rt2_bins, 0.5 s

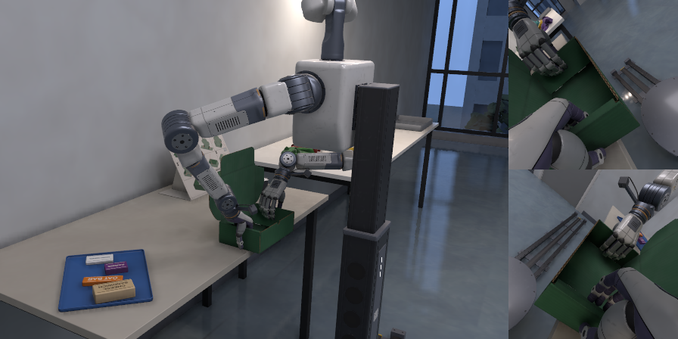R 288 -119 833, 1 5 -100, 2 100 5, 32, tips 15 25 123, 21 70 125, 4 74 125, -12 69 122, -28 72 109. L 288 116 796, 0 2 -100, 2 100 2, 9, tips 16 -32 124, 21 -54 124, 4 -58 124, -12 -56 121, -28 -68 109. Base. Camera -540 1512 1509, 48 -84 -26, -87 -50 3

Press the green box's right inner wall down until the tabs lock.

0 128 124 118 122 127 128 192 127 130 128 128 125 128 128 125 128 128 127 128 128 125 128 128 128 128 128 128 128 255 128 128 128 128 128 128 128 128 128 128 128 128 128 128 128 128 128 128
